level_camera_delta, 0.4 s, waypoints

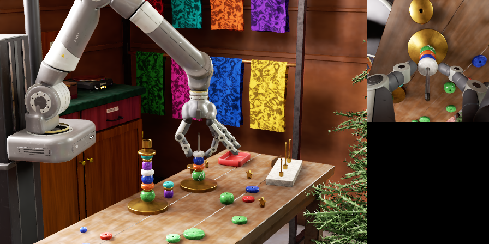R 50 545 1891, 0 100 0, 100 0 -7, 40, tips 0 -33 176, 30 125 157, 0 30 178, -30 120 161. Camera 669, 0 23 97, 100 0 0

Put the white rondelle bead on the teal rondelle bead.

R500499500500500500480t500513497i500493506m500483495r500497503
